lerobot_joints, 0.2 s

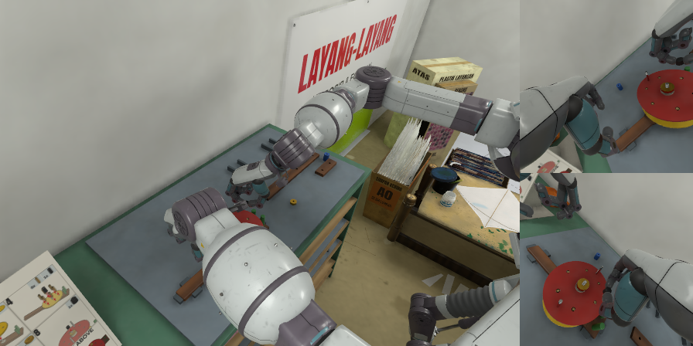R joints 116 16 -94 94 53 -77 79, 775 148 978, -2 0 -100, 100 8 -2, 2, tips 24 41 133, 27 72 135, 8 56 79. L joints 106 61 -77 88 85 -57 0, 833 373 1002, -2 0 -100, -89 45 2, 27, tips 24 -25 133, 25 -91 135, 8 -54 93. Torso joints 442. Base. Camera 499 808 1677, 27 -73 -63, -92 -39 7
{"right_j1.pos": 116.1, "right_j2.pos": 15.8, "right_j3.pos": -94.1, "right_j4.pos": 94.2, "right_j5.pos": 53.4, "right_j6.pos": -77.0, "right_j7.pos": 79.2, "right_grip.pos": 2, "right_thumb_x.pos": 23.9, "right_thumb_y.pos": 41.1, "right_thumb_z.pos": 132.7, "right_index_x.pos": 27.0, "right_index_y.pos": 71.9, "right_index_z.pos": 135.1, "right_middle_x.pos": 8.5, "right_middle_y.pos": 55.8, "right_middle_z.pos": 79.1, "left_j1.pos": 106.5, "left_j2.pos": 60.7, "left_j3.pos": -77.4, "left_j4.pos": 88.4, "left_j5.pos": 84.7, "left_j6.pos": -57.2, "left_j7.pos": 0.5, "left_grip.pos": 23, "left_thumb_x.pos": 24.3, "left_thumb_y.pos": -25.2, "left_thumb_z.pos": 133.2, "left_index_x.pos": 25.0, "left_index_y.pos": -91.0, "left_index_z.pos": 134.7, "left_middle_x.pos": 8.4, "left_middle_y.pos": -54.1, "left_middle_z.pos": 92.6, "t1.pos": 442.0, "forward.pos": 0.0, "left.pos": 0.0, "turn_left.pos": 0.0}

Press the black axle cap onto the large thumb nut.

{"right_j1.pos": 115.4, "right_j2.pos": 11.3, "right_j3.pos": -94.1, "right_j4.pos": 89.8, "right_j5.pos": 52.7, "right_j6.pos": -76.4, "right_j7.pos": 78.9, "right_grip.pos": 0, "right_thumb_x.pos": 24.4, "right_thumb_y.pos": 45.7, "right_thumb_z.pos": 130.9, "right_index_x.pos": 27.8, "right_index_y.pos": 67.7, "right_index_z.pos": 133.1, "right_middle_x.pos": 8.5, "right_middle_y.pos": 55.9, "right_middle_z.pos": 79.2, "left_j1.pos": 106.4, "left_j2.pos": 60.7, "left_j3.pos": -77.4, "left_j4.pos": 88.4, "left_j5.pos": 84.7, "left_j6.pos": -57.2, "left_j7.pos": 0.5, "left_grip.pos": 23, "left_thumb_x.pos": 25.0, "left_thumb_y.pos": -24.8, "left_thumb_z.pos": 133.3, "left_index_x.pos": 25.0, "left_index_y.pos": -90.9, "left_index_z.pos": 134.7, "left_middle_x.pos": 8.4, "left_middle_y.pos": -54.1, "left_middle_z.pos": 92.8, "t1.pos": 442.5, "forward.pos": 0.2, "left.pos": 0.0, "turn_left.pos": 0.0}
